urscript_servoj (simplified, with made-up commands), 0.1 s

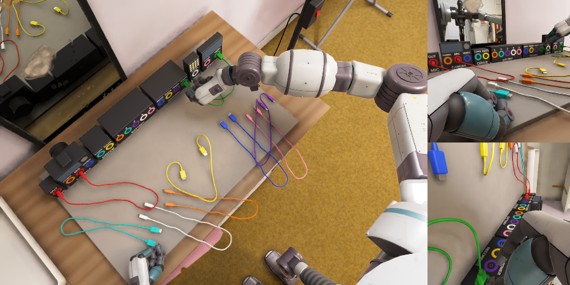R joints 74 57 -64 98 84 -30 -89, 817 -246 94, 80 1 -60, -10 99 -11, 12, tips 23 35 153, 23 81 155, 9 56 80. L joints 2 14 19 125 65 -65 -14, 484 238 -6, 14 -57 -81, -94 18 -29, 0, tips 48 -79 126, 30 -53 80, 8 -50 80. Torso joints 482. Base. Camera 374 84 1095, 22 -22 -95, -70 -71 0
right: servoj([1.2994, 0.9984, -1.1221, 1.7131, 1.4716, -0.5188, -1.5557])
right: rq_move(228)
right: set_thumb([0.023, 0.035, 0.153])
right: set_index([0.023, 0.081, 0.155])
right: set_middle([0.009, 0.056, 0.080])
left: servoj([0.0315, 0.2438, 0.3263, 2.1894, 1.1346, -1.1296, -0.2488])
left: rq_move(255)
left: set_thumb([0.048, -0.079, 0.126])
left: set_index([0.030, -0.053, 0.080])
left: set_middle([0.008, -0.050, 0.080])
set_torso([0.482])
set_base([0.000, 0.000, 0.0000])

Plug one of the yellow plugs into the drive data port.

right: servoj([1.2917, 1.0395, -1.1282, 1.8342, 1.2983, -0.4866, -1.3038])
right: rq_move(223)
right: set_thumb([0.022, 0.034, 0.153])
right: set_index([0.023, 0.083, 0.154])
right: set_middle([0.009, 0.055, 0.088])
left: servoj([0.0327, 0.2386, 0.3259, 2.1651, 1.1538, -1.1281, -0.2563])
left: set_thumb([0.047, -0.079, 0.126])
left: set_middle([0.008, -0.048, 0.082])
set_base([0.000, 0.000, 0.0001])
